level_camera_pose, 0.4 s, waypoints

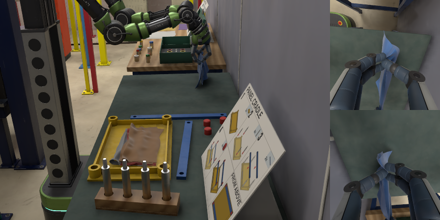R 155 530 1787, -1 100 0, -100 -1 5, 0, tips 0 -4 141, 12 8 144, -12 7 144. L 163 530 1973, 0 100 1, 100 0 -4, 0, tips 0 2 140, 12 -6 145, -12 -7 145. Base. Camera 668, -2 40 92, 100 4 0
R539633697499600500400499505000t500500500i500500500m500500500 L541633743500600501600500496000t500500500i500500500m500500500 B500500500

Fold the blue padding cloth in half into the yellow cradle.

R534628698497600500400497505001t500515492i500487494m500487494 L536628745497600501600503495000t500487493i500512494m500514493
